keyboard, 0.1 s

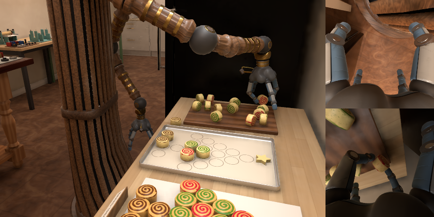R 514 493 1327, 14 99 1, 99 -14 9, 46, tips 0 -32 179, 132 0 168, 0 34 179, -131 0 168. L -150 918 1646, -1 100 0, -63 0 -77, 195, tips 0 110 179, 110 0 179, 0 -110 179, -110 0 179. Base. Camera 1442, 0 38 93, 100 0 0

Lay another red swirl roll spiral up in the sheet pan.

R> r5 x15
